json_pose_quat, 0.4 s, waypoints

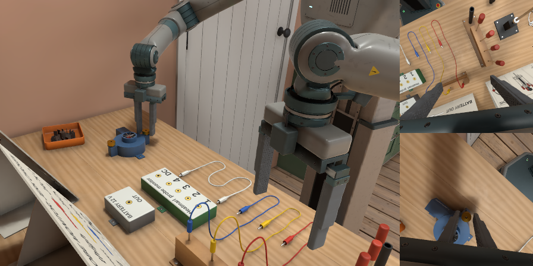R 584 -261 853, 0 0 -100, -72 69 0, 36. L 579 428 1036, 0 0 -100, 0 100 0, 128. Base. Camera 915 746 1396, -42 -78 -46, -89 45 5
{"right": {"position": [0.584, -0.261, 0.853], "rotation": [0.000, -0.394, 0.919, -0.001], "gripper": 0.036}, "left": {"position": [0.579, 0.428, 1.036], "rotation": [0.001, 0.000, -1.000, 0.001], "gripper": 0.128}, "base": [0.000, 0.000, 0.000]}

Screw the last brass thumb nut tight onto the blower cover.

{"right": {"position": [0.584, -0.262, 0.852], "rotation": [-0.001, -0.814, 0.580, -0.001], "gripper": 0.037}, "left": {"rotation": [0.001, 0.000, -1.000, 0.000]}}
